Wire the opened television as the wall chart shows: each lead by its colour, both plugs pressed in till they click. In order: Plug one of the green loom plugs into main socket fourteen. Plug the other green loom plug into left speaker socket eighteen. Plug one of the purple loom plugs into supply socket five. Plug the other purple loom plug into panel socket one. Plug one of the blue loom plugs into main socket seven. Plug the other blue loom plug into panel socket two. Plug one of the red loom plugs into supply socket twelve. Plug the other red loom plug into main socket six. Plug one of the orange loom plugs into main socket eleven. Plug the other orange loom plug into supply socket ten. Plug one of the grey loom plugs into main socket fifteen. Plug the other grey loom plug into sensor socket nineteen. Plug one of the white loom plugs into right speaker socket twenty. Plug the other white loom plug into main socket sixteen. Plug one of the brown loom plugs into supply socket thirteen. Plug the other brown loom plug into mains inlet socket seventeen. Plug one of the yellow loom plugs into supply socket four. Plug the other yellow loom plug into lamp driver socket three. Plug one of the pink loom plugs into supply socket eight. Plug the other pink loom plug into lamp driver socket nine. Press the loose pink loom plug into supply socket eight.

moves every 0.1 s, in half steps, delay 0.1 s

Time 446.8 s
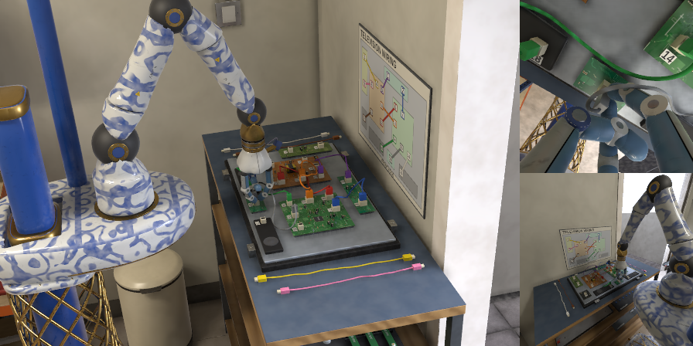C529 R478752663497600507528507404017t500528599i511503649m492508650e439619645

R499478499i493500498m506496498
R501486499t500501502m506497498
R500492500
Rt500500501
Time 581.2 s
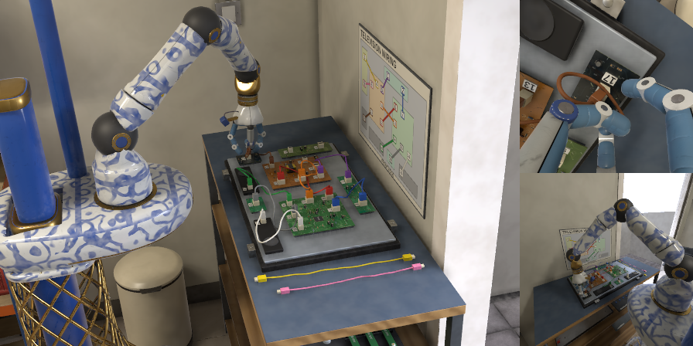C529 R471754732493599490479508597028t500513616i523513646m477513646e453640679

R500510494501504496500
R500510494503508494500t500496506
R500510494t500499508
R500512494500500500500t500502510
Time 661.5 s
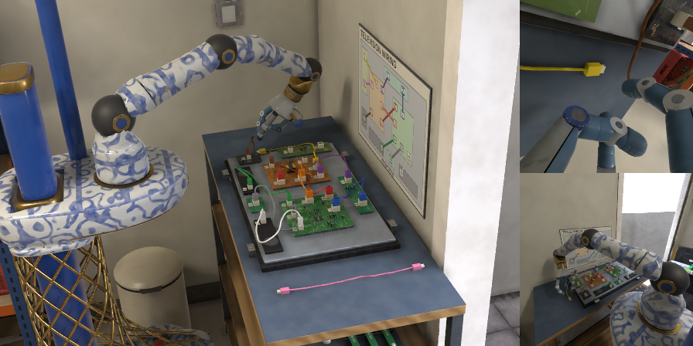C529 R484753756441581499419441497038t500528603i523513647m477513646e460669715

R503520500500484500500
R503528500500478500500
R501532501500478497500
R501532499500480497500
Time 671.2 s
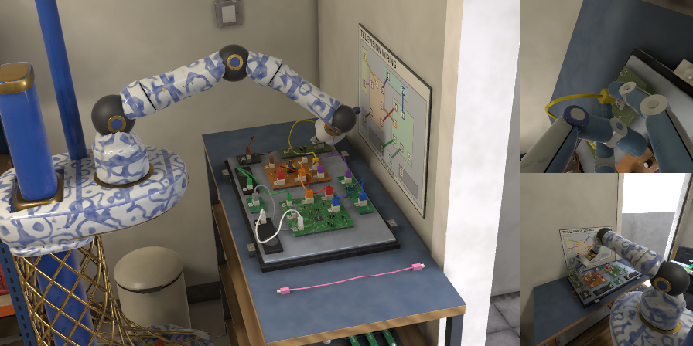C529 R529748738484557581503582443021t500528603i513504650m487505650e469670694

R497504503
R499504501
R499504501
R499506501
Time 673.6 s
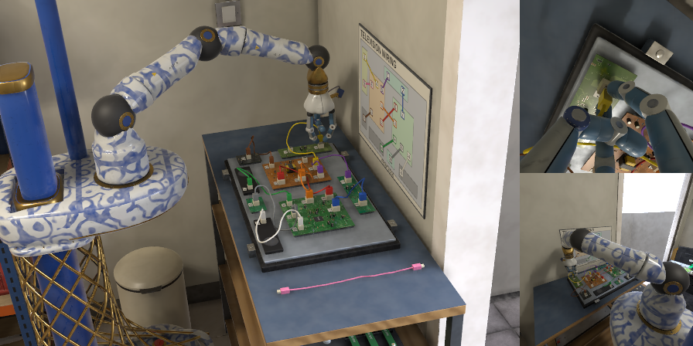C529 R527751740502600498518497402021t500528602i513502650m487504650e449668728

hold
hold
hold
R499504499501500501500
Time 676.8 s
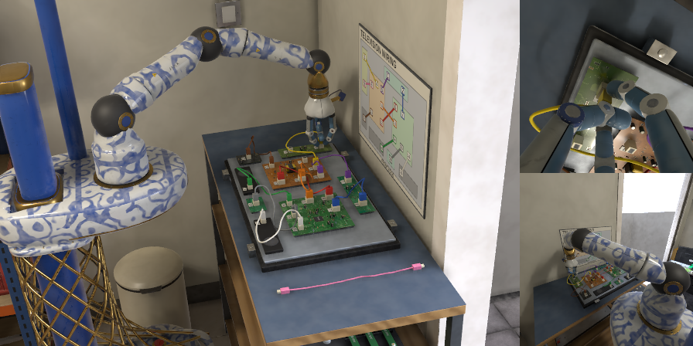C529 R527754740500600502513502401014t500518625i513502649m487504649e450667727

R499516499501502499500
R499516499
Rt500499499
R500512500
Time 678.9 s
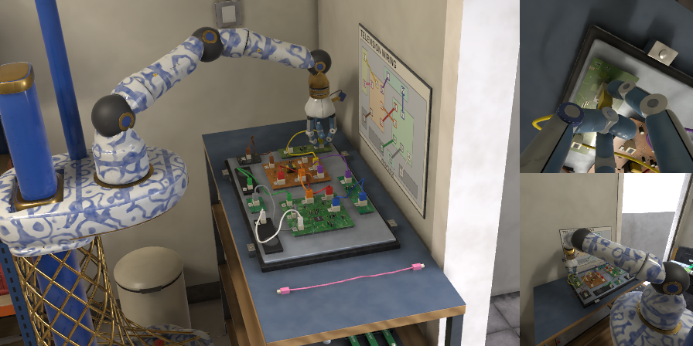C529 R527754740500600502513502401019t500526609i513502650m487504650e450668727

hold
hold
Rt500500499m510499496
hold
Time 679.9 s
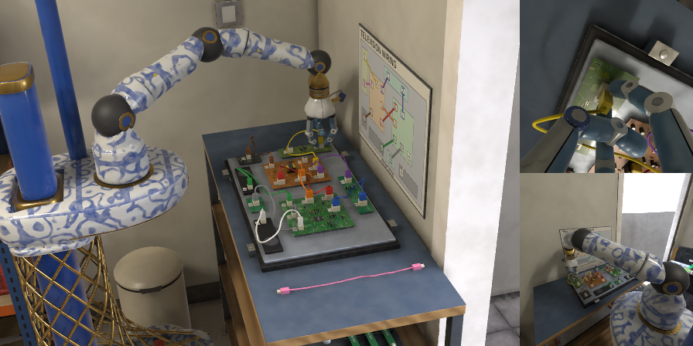C529 R527754740500600502513502401029t500528602i518505649m482508649e450668727

R500498500i505506500m496504500
Ri502505499m498503499
hold
Ri499502498m500501498
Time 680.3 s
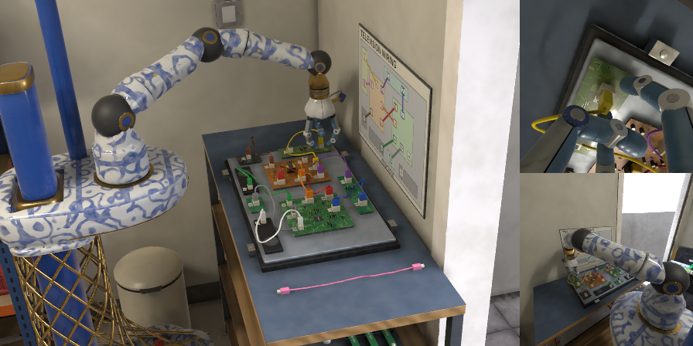C529 R527754740500600502513502401038t500528602i524511648m477511648e450668727

Rm500501499
hold
hold
R501496496
R502488489
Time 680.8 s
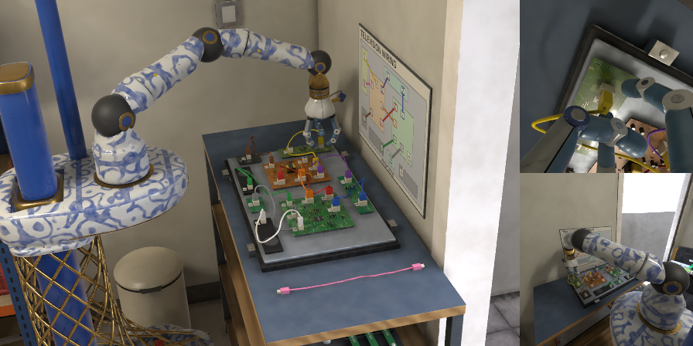C529 R527754740500600502513502401038t500528602i523513646m478513647e450668727

R502476480
R503462476
R502442474e493472493
R503424476
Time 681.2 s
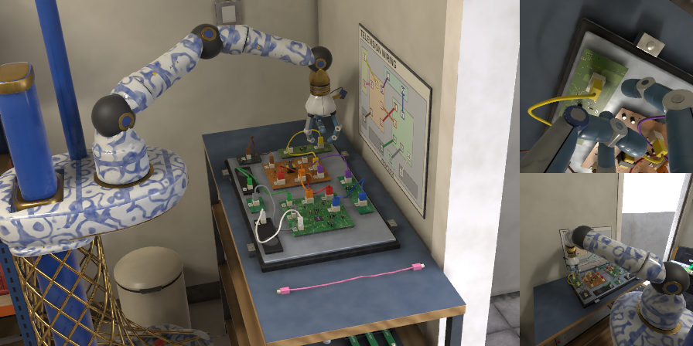C529 R528747736500600502513502401038t500528602i523513646m478513647e449662725

R503412476500496497500
R506408473500490494500
R504416471500486494500
R506432470500484494500
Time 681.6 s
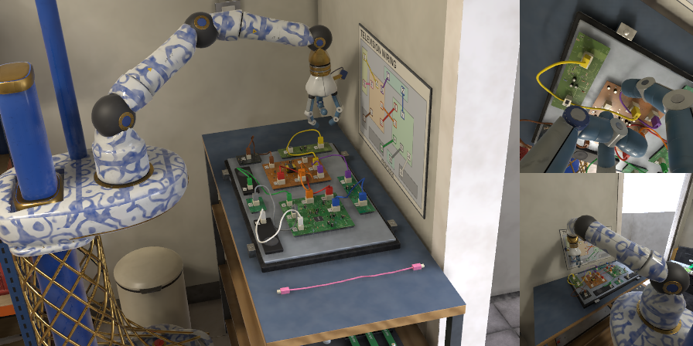C529 R529728730504600503518502402038t500528602i523513646m478513647e446652721

R507456474500484494500
R505474480500486494500
hold
hold
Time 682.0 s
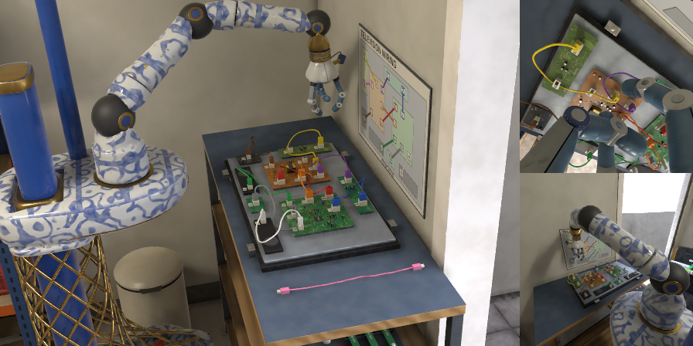C529 R530720725507600503528501404038t500528602i523513646m478513647e445648719

R500500500
hold
R500498500
hold
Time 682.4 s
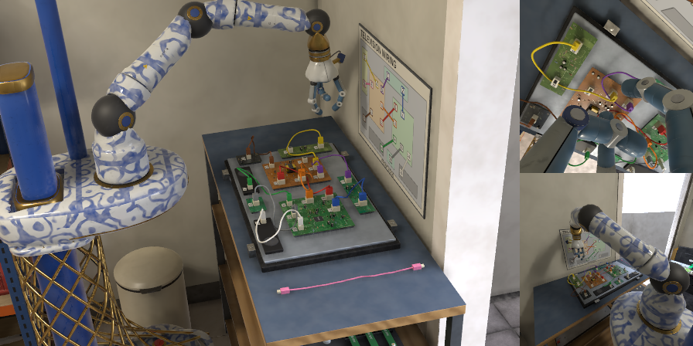C529 R530719725508600503529501404038t500528602i523513646m478513647e445647719

B500496500
B500485500
B500474500
B500470500
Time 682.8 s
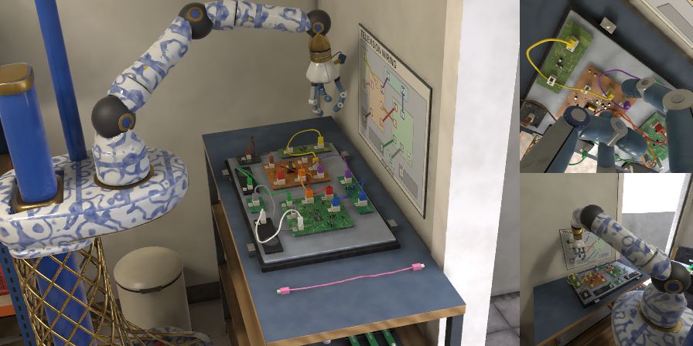C529 R531719721508600503529501404038t500528602i523513646m478513647e445647716

B500476499
B500488500
hold
hold
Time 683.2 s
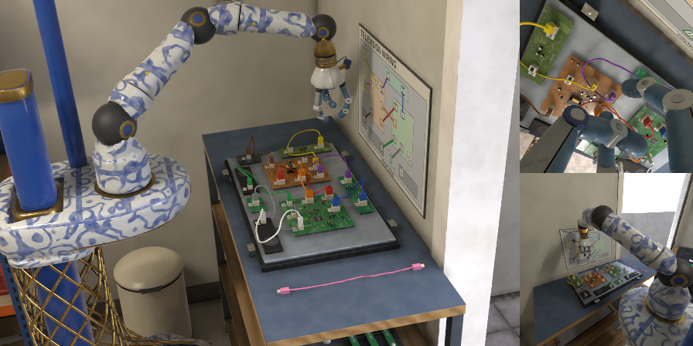C529 R533719713507600503529501404038t500528602i523513646m478513647e448647706

hold
hold
hold
hold
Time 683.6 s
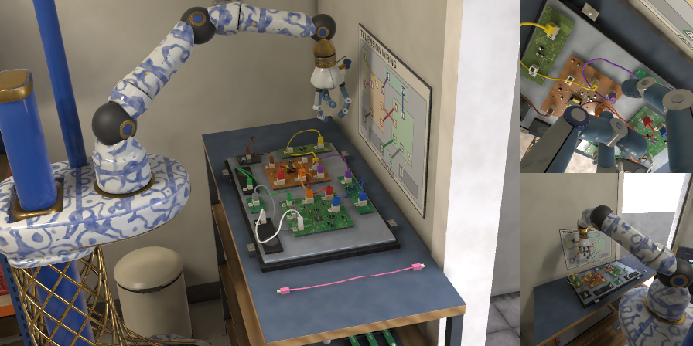C529 R533719713507600503529501404038t500528602i523513646m478513647e448647706

hold
R504500487500494497500
R507500469498486493500
R516500441498474487500
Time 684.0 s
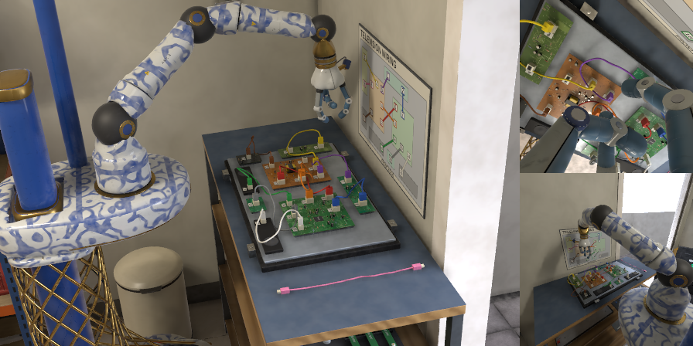C529 R534719711509600503532500405038t500528602i523513646m478513647e447647706

R523500415498462482500
R529502391496454478500
R533504375493450475500
R537506368490452472500e511472437
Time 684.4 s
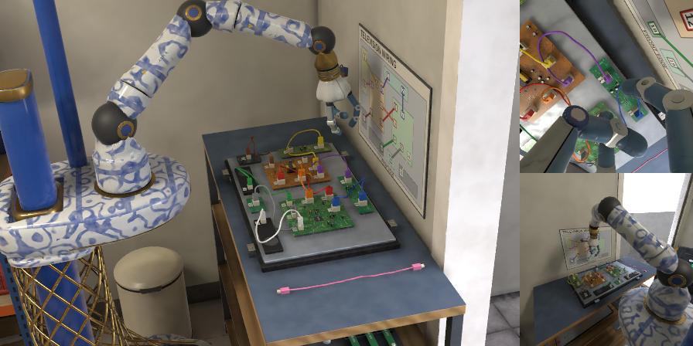C529 R540720691522597506558492419038t500528602i523513646m478513647e447640698

R536508363487452472500e518480430
R538508361485452472500e522484420
R539508362485454472500e524490411
R538508361482454472500e526498404
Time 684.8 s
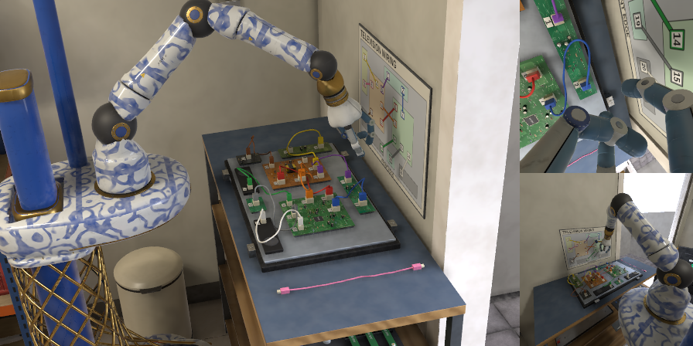C529 R549721661540591508579470447038t500528602i523513646m478513647e451635682

R536510363480456471500e524506400
R535510367479458473500e522514399
R535514372480460474500e521524400
R532524388483468477500
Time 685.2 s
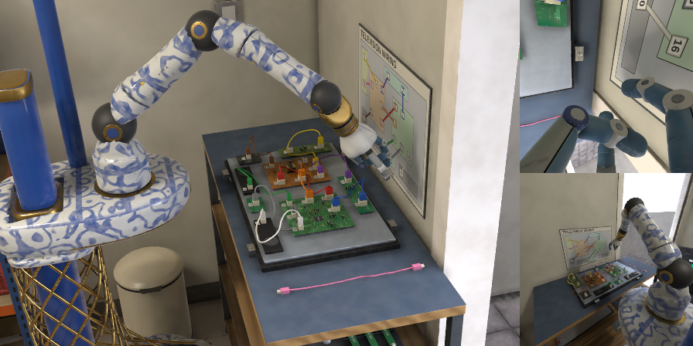C529 R559724627556582511583446484038t500528602i523513646m478513647e458638655

R527534405485476481500
R522544428488482486500
R517554443491488489500
R515560451495492490500
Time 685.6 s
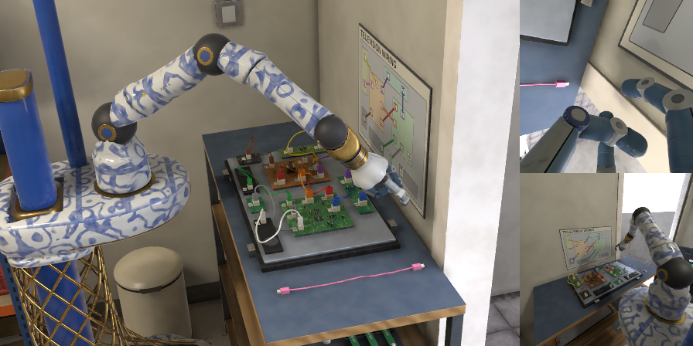C529 R563732611562578512578438500038t500528602i523513646m478513647e462645643

R515560454495492493500
R514560456495492493500
R514558456495492493500
R512552460495494493500
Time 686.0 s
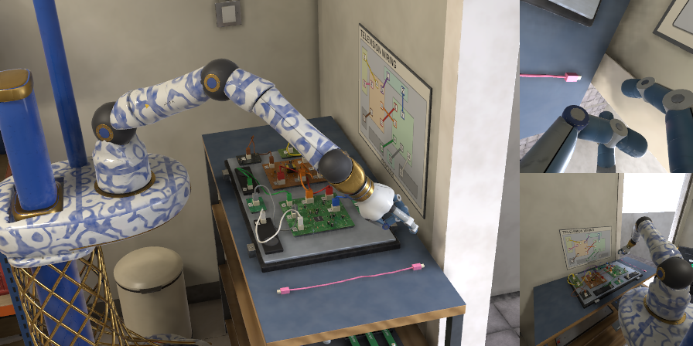C529 R566745601565575513575434508038t500528602i523513646m478513647e465657633

R510546468495496493500
R507532477497496494500
R505520486
hold
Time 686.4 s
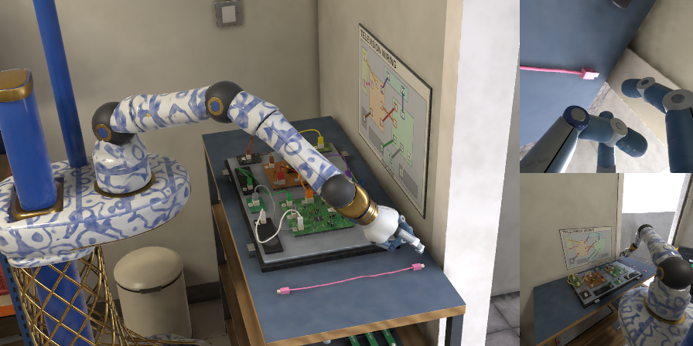C529 R569754594567573513572432512038t500528602i523513646m478513647e467669625

R501502499
R500500500
hold
R500500500
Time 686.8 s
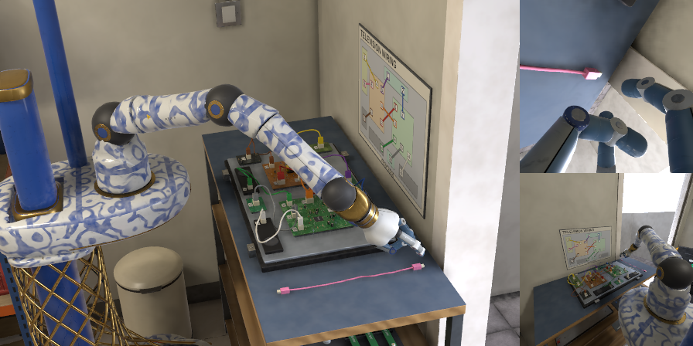C529 R569754594567573513572431512038t500528602i523513646m478513647e467669625

R500508500499500501500
R503520500
R504532498500500503500
R504540498500500503500
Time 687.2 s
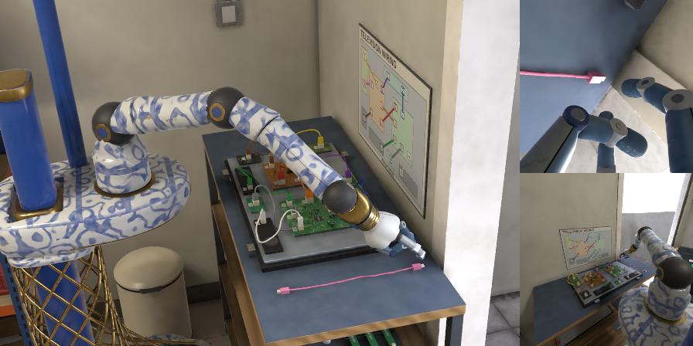C529 R569758593566574513573433512038t500528602i523513646m478513647e468673624

R503538500
R501532499
R501520499
R500510500
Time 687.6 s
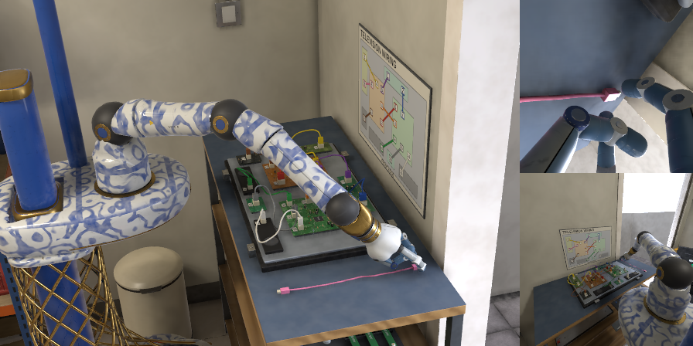C529 R570765593566574513573433512038t500528602i523513646m478513647e469678624

hold
hold
hold
hold
hold
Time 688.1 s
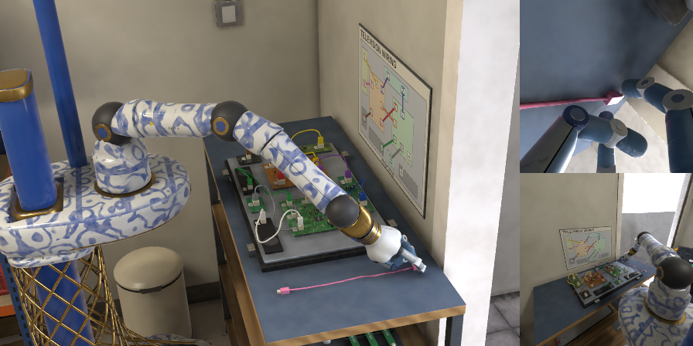C529 R570766593566574513573433512038t500528602i523513646m478513647e469679623

R499500499
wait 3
Ri492496501m508496501
hold
Ri492496501m508495501
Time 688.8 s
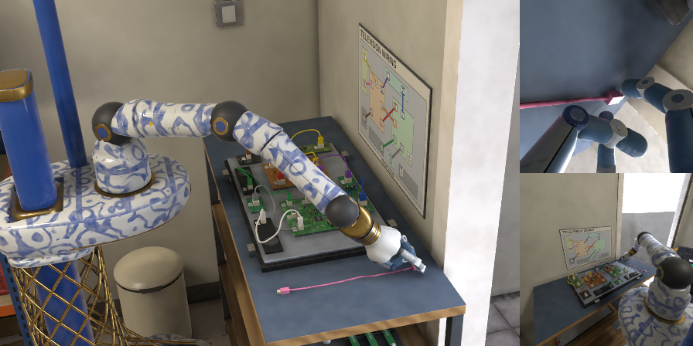C529 R569766593566574513573433512037t500528602i522512647m478512647e469679623

Ri490494499m511494498
Ri489494498m511494497
R500500500m512493496
Ri488493495m512492495
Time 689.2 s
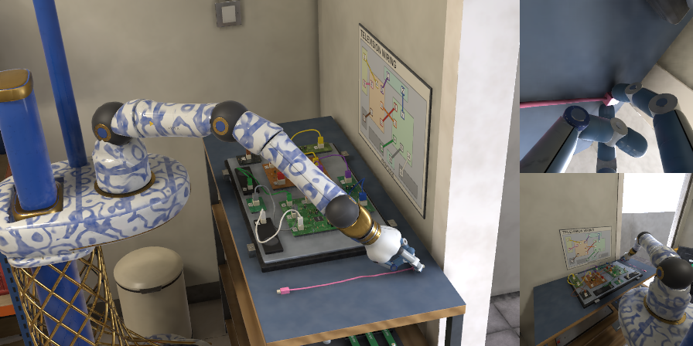C529 R569766593566574513573433512022t500528602i513507648m488507648e469679623

Ri486493494m513493495
hold
Ri486495494
hold
